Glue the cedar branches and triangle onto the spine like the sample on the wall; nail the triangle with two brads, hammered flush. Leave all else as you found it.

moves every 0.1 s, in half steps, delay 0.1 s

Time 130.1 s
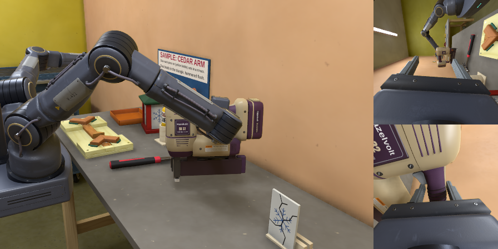C518 R520569514495510599512401510054e458519445 L408557636528500404512599503086e333548641

R429472569502494498500e480468518
R429474569502494498500e482472518
R431472569502492500500
R433474567502494500500
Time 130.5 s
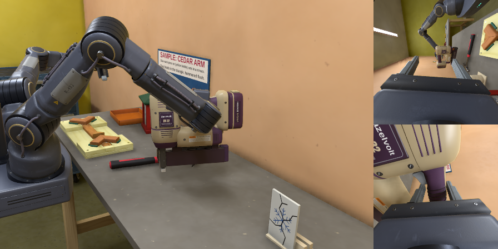C518 R507566528492508599509401509054e453512448 L408557636528499404513599503086e333548641

R433474567502494498500
R429474569504494498500
R431474569504492500500
R431476567502492500500
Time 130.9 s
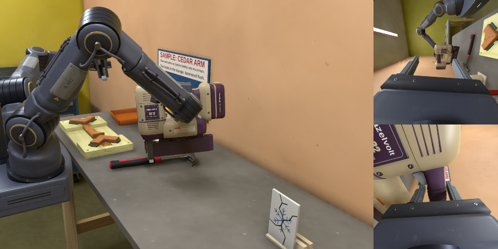C518 R493564543489507599506400508054e450508451 L408558636528499404513599503086e333548641

R433476567502494498500
R431474567502494498500
R431474569504494500500
R433474567502494500500
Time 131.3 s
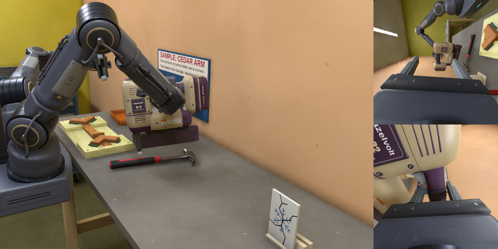C518 R480561557486506599503400506054e449506455 L408558636528499404513599503086e333548641

R435476565502494498500
R433474565502492498500
R431474567504492498500
R433474567504492500500
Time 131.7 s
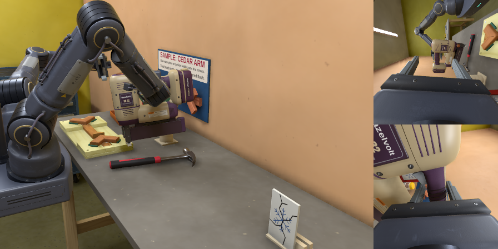C518 R466559571483505598501400505054e450505460 L408558636528499404513599503086e333548641

R433474567504494498500
R433474565504494498500
R433474565504494498500
R431474567504492498500
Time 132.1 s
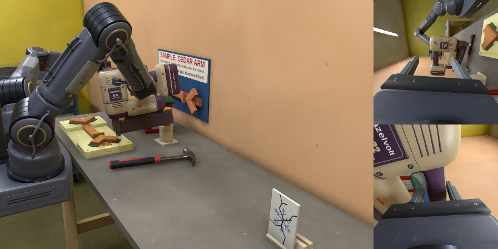C518 R453556586480503598498400503054e452506467 L408558636528499404513599503086e333548641

R433472567504492498500
R433470565504494498500
R433470567504494498500
R431470567504494498500
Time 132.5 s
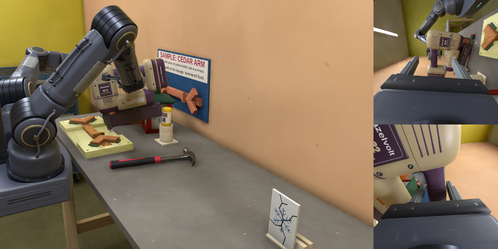C518 R440554600477503597496400502054e454507478 L408558636528499404513599503086e333548641

R435472565504494498500
R439474559506494498500
R453490545
R470506528504496498500
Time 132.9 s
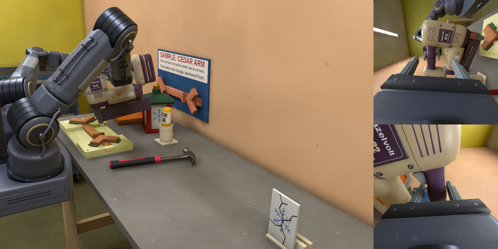C518 R426552614473502596494400500054e452508492 L408558636528499404513599503086e333548641

R490514510
R498506500
hold
hold
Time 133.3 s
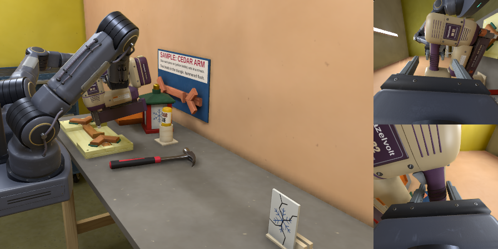C518 R422557618472501596493400499054e452511498 L408558636528499404513599503086e333548641

R498484498
hold
hold
hold
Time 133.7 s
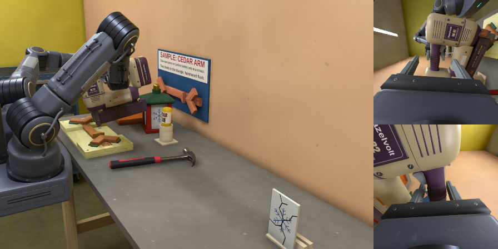C518 R422557618472501596493400499054e452511499 L408558636528499404513599503086e333548641

R498484494 L500496494
R498482492 L500496492
R498482492 L500496490
hold
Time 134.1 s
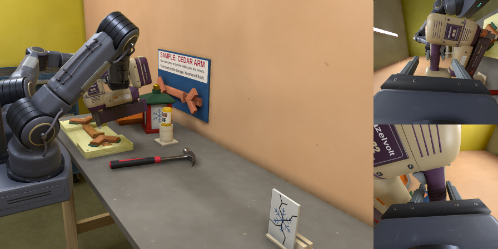C518 R423557618472501596493400500054e452511498 L408557636528499404513599503086e333548641

hold
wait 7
R498486496504502502500 L502500486
R498488494504504504500 L504504472
R498490490504506508500e504506502 L511510452
